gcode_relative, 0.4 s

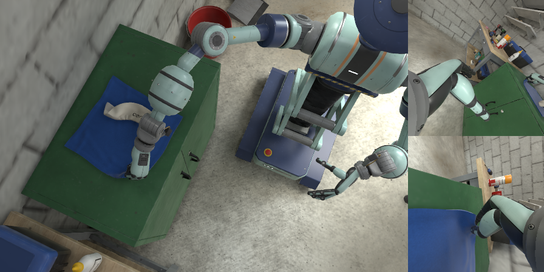R 725 -567 936, 36 -53 -77, 85 53 3, 0, tips 14 38 123, 16 55 124, 6 45 62, -10 43 56. L 480 26 926, 7 -93 -36, -97 -14 19, 96, tips 15 12 123, 21 -106 124, 4 -106 125, -13 -107 122. Camera 784 -255 2058, -24 -11 -96, -40 91 -1

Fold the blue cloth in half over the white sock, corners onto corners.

T1 G91 G1 X-26.7 Y2.2 Z56.9 A0.3 B-0.4 C-15.5 S0.0
T1 M100 (thumb) 0.0 1.2 -0.6
T1 M100 (index) -0.1 -1.2 -0.3
